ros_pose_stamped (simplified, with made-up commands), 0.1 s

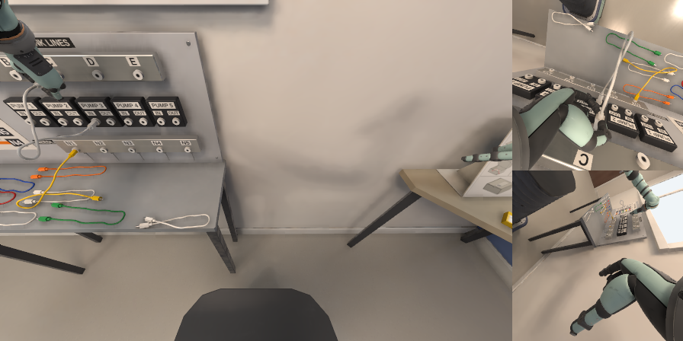R 344 -443 1154, 45 -12 -88, 26 97 0, 60, tips 13 -11 103, 13 89 104, 5 36 63. L 544 498 1208, 44 77 -45, 0 51 86, 4, tips 17 -27 90, 19 -49 92, 5 -38 52. Base. Head 0 43. Camera 133 -1 1380, 65 0 -76, 0 -100 0
right_pose: {position: {x: 0.3439, y: -0.4432, z: 1.1544}, orientation: {x: 0.127, y: 0.962, z: -0.032, w: 0.238}}
right_gripper: {position: 0.0605}
right_thumb: {thumb_x: 0.0127, thumb_y: -0.0106, thumb_z: 0.1032}
right_index: {index_x: 0.0131, index_y: 0.0888, index_z: 0.1039}
right_middle: {middle_x: 0.0047, middle_y: 0.0361, middle_z: 0.0630}
left_pose: {position: {x: 0.5438, y: 0.4982, z: 1.2079}, orientation: {x: 0.114, y: 0.845, z: 0.484, w: 0.197}}
left_gripper: {position: 0.0036}
left_thumb: {thumb_x: 0.0167, thumb_y: -0.0274, thumb_z: 0.0902}
left_index: {index_x: 0.0187, index_y: -0.0489, index_z: 0.0916}
left_middle: {middle_x: 0.0054, middle_y: -0.0383, middle_z: 0.0523}
base: {forward: 0.0000, left: 0.0000, turn_left: 0.000}
head: {pan: 0.000, tilt: 0.749}

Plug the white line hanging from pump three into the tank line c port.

right_pose: {position: {x: 0.3431, y: -0.4429, z: 1.1546}, orientation: {x: 0.127, y: 0.962, z: -0.032, w: 0.238}}
right_gripper: {position: 0.0607}
right_thumb: {thumb_x: 0.0126, thumb_y: -0.0103, thumb_z: 0.1033}
right_index: {index_x: 0.0138, index_y: 0.0890, index_z: 0.1043}
right_middle: {middle_x: 0.0048, middle_y: 0.0355, middle_z: 0.0634}
left_pose: {position: {x: 0.5454, y: 0.4981, z: 1.2076}, orientation: {x: 0.116, y: 0.843, z: 0.486, w: 0.199}}
left_gripper: {position: 0.0000}
left_thumb: {thumb_x: 0.0181, thumb_y: -0.0396, thumb_z: 0.0841}
left_index: {index_x: 0.0175, index_y: -0.0371, index_z: 0.0838}
left_middle: {middle_x: 0.0055, middle_y: -0.0379, middle_z: 0.0527}
base: {forward: 0.0000, left: -0.0001, turn_left: 0.000}
